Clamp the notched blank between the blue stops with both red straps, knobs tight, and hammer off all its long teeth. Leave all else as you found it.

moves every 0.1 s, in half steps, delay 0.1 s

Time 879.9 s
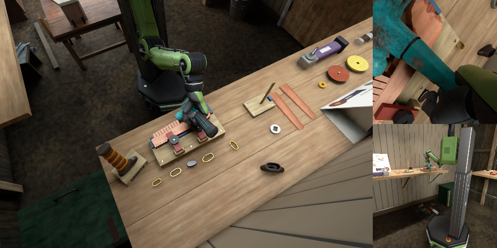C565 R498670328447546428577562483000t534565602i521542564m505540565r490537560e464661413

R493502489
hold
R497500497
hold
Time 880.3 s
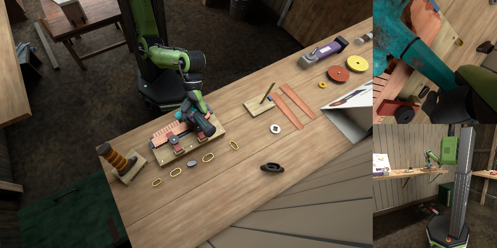C565 R497669327447545429577561481000t534565602i521542563m505540564r490537560e463661413

R501498498498494499500
R554460542508502482500
R620410600521512458500m500509498r500506490
R659364650532518445500i500503495
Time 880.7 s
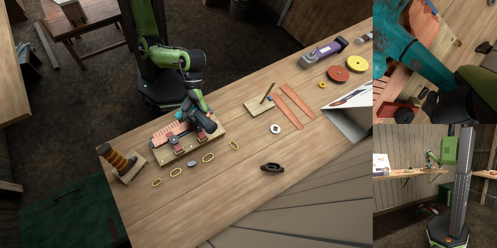C565 R503665332449552431582555481000t534565602i521542564m505540564r490537558e471659415

R648354665535516448500
R546460554512498489500
R421606404479474540500
R321674316458462573500
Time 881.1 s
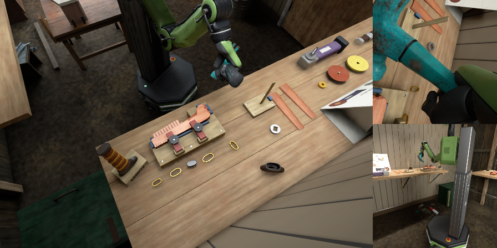C565 R525647355460571442591537482000t534565602i521541563m506539563r490537558e485652418

R280642312446460578500
R357560395464474549500r499507493
R505488510501498498500r499505489
R498498499r499507492
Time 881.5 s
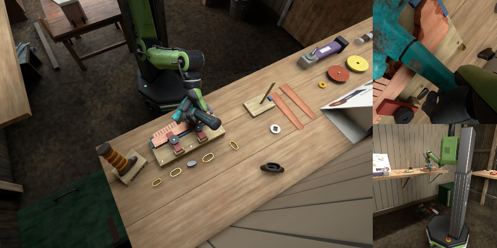C565 R498669329451539422576563484000t534565602i521542563m505540564r490537559e461664415

Rm500510499
R503496499503498499500
R504496501
hold
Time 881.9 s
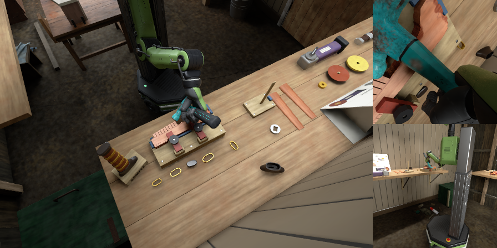C565 R497669328451539422576562483000t534565602i521542563m506540564r490537559e460664415

hold
Ri500504496
hold
hold
Rr499507492
hold
Rm499510499
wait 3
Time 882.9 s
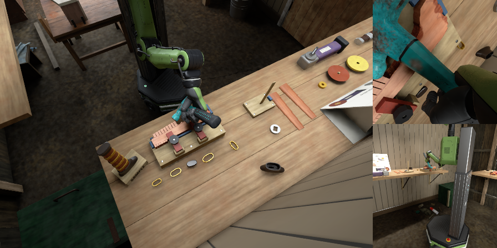C565 R497669328451539422576562483000t534565602i520542563m505540564r490537559e460664415

hold
hold
Ri499504496
hold
hold
hold
hold
hold
Rm500510499
Ri500504496
hold
hold
hold
hold
Ri501503496
hold
hold
hold
hold
hold
hold
Ri499504495
hold
hold
Rr500506492
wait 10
Ri500503496
Rr499506492
Rm500509498
hold
hold
hold
hold
hold
hold
hold
hold
R564440558510508474500
R618382619521516448500
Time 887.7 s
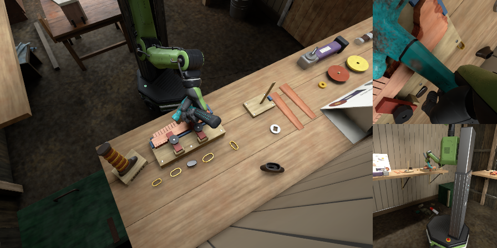C565 R497669328451539422576562483000t534565602i521542563m506540564r490537559e460664415

R638342662527520435500
R604362650525516445500i500504495m500510499
R508482528501508484500
R405616389475498526500
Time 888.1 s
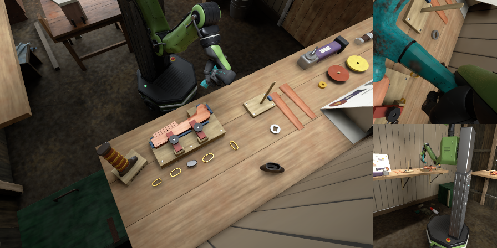C565 R521643357463565434593531479000t534565602i521541563m506540563r490537558e478659418

R326668320459488558500e314572490
R287634322451478575500
R358556403467482551500
R503488509501498498500m499509498r499505488
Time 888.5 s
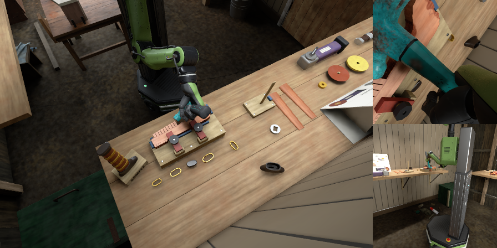C565 R493667330450535421581553473000t534565602i521542563m506540564r490538561e452668416

Rr499506491e490500499
Re496506499
Rr500506491e503516497
Re504514495
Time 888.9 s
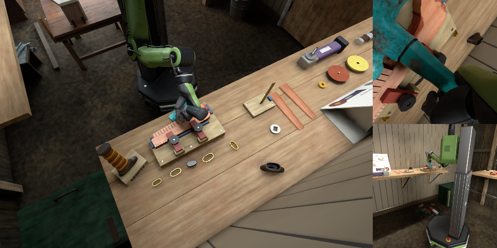C565 R492666329451533420581552472000t534565602i520541562m505540564r490538560e450666417

Ri501505497
R507496498
R508494500
R551454543509502478500
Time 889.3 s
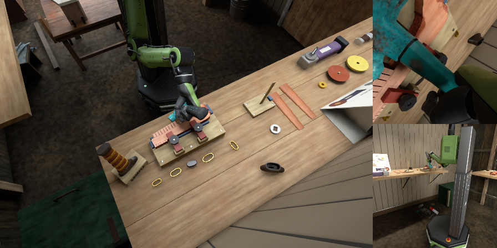C565 R492666329451533419581552472000t534565602i521541563m505540563r490538560e450666417

R608398603517508451500i500505497e591488505
R635352653525512434500
R620346674528510436500
R542442568513506473500
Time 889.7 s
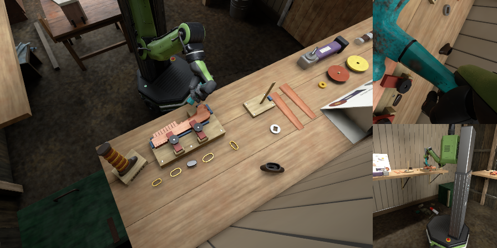C565 R509651347458552425590532472000t534565602i521542563m506540564r490537559e464664418

R447598414492500525500
R358684317473492565500
R298668309462480582500
R344590384468480561500
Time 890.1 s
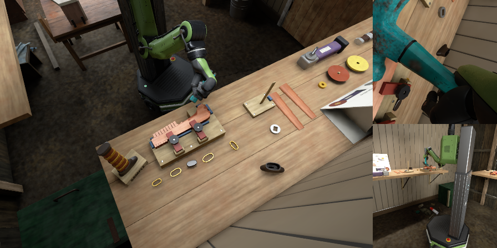C565 R502660339454545423587538470000t534565602i521542563m506540564r490537559e456667418

R505496512503498503500i499504496r499504487
R644420595528512444500r499505492
R620414598533518456500
R519446554523516493500
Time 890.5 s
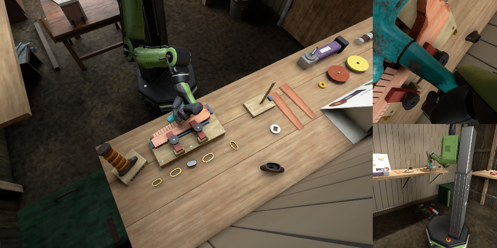C565 R499662336453543423587540470000t534565602i520542563m506540563r490537558e456666417

R466478516513510506500
R473492500i500505496
R498498499
Re504500501
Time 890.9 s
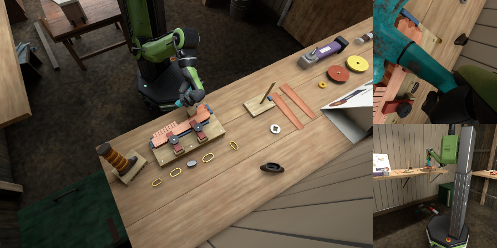C565 R494659340447546429583544467000t534565602i520542563m506540563r490537558e455664416

R510494507e509504499
Re512514495
R504496501
hold
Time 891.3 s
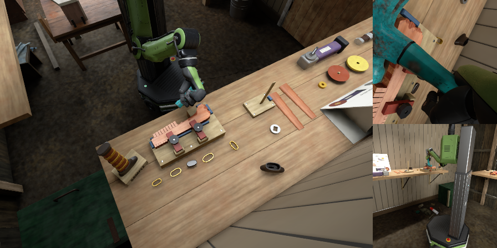C565 R495659340447546429583544467000t534565602i520542563m506540563r490537558e455665416

R513486512504502493500
R543448545505508470500
R573408581507514445500
R586382608508518433500
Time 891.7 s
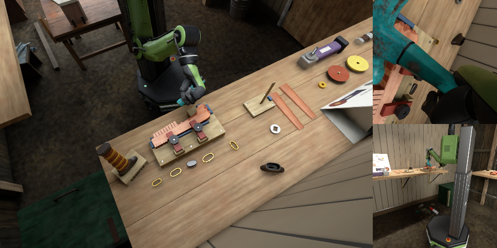C565 R500653345450553431587534464000t534565602i520542563m506540563r490537559e461663416

R566398596510516440500
R503508484500508485500
R428630360489500536500e403534497
R352696305479488573500
